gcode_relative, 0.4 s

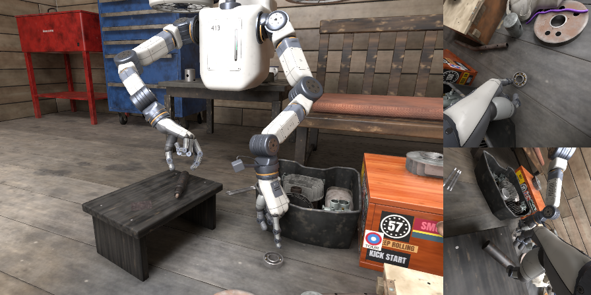R 441 19 213, 29 17 -94, -40 92 4, 44, tips 15 17 125, 24 76 125, 6 76 125, -10 40 66, -22 39 59. L 421 248 71, -19 -39 -90, -38 -82 43, 0, tips 24 -69 107, 24 -127 113, 5 -40 64, -10 -38 58, -20 -35 57. Camera 1115 432 497, -88 -38 -28, -40 92 0

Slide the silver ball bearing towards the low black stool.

T2 G91 G1 X5.8 Y-2.5 Z-2.6 A0.5 B0.8 C0.5 S0.2
T2 M100 (little) -1.0 -1.8 -1.5
